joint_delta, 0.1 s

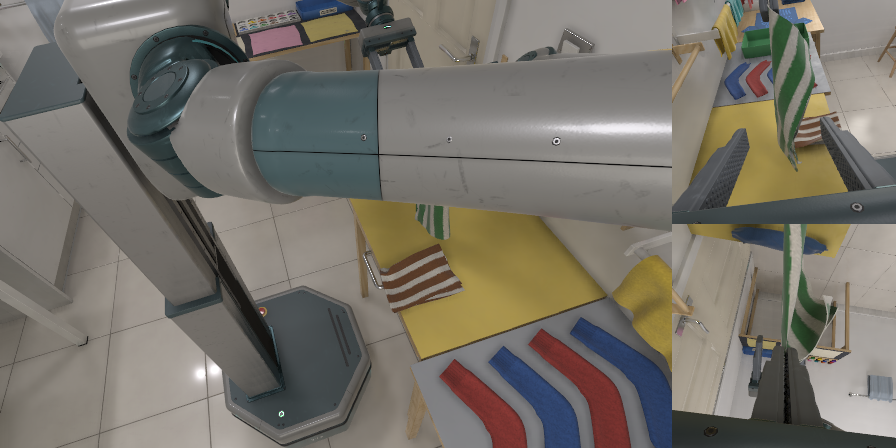R joints 110 45 -126 126 136 -14 126, 489 -25 1214, 1 82 -57, -100 1 0, 2. L joints 68 66 -87 118 127 -39 -66, 489 151 1145, 1 -86 -52, -100 -1 0, 80. Torso joints 907. Base. Camera 132 -585 1641, 12 63 -77, 95 -30 -9

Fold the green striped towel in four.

R499505513501480489526498 L377507550481606557336500 T499 B500500500
